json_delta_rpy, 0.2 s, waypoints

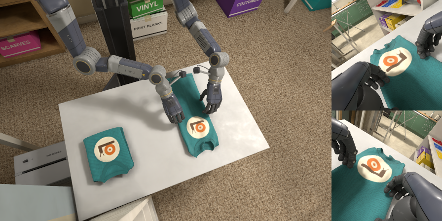R 485 161 34, 3 21 -98, 100 8 5, 53, tips 15 13 124, 21 81 125, 4 81 126, -13 82 121, -28 83 109. L 488 294 38, 2 -22 -97, -99 16 -5, 53, tips 15 -13 125, 21 -81 126, 4 -81 126, -13 -81 122, -27 -84 109. Base. Camera 787 -48 922, -34 16 -92, 33 94 4

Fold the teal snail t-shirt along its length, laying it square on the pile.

{"right": {"position": {"x": 0.0, "y": 0.4, "z": -9.4}, "rotation": {"roll": 0.5, "pitch": -0.1, "yaw": 0.4}, "thumb": {"thumb_x": 0.0, "thumb_y": 0.1, "thumb_z": 0.0}, "index": {"index_x": 0.0, "index_y": -0.2, "index_z": 0.0}, "middle": {"middle_x": 0.0, "middle_y": -0.3, "middle_z": 0.0}, "ring": {"ring_x": 0.0, "ring_y": 0.2, "ring_z": 0.0}, "little": {"little_x": 0.1, "little_y": 0.1, "little_z": 0.0}}, "left": {"position": {"x": 0.4, "y": -0.1, "z": -12.8}, "rotation": {"roll": 0.1, "pitch": -0.1, "yaw": -0.4}, "grip": 0.56, "thumb": {"thumb_x": -0.3, "thumb_y": -0.1, "thumb_z": 0.0}, "index": {"index_x": -0.1, "index_y": 0.6, "index_z": 0.0}, "middle": {"middle_x": 0.0, "middle_y": -0.1, "middle_z": 0.0}, "ring": {"ring_x": 0.0, "ring_y": 0.2, "ring_z": 0.0}, "little": {"little_x": 0.1, "little_y": 0.0, "little_z": 0.0}}, "base": {"forward": 0.0, "left": -0.1, "turn_left": 0.0}}
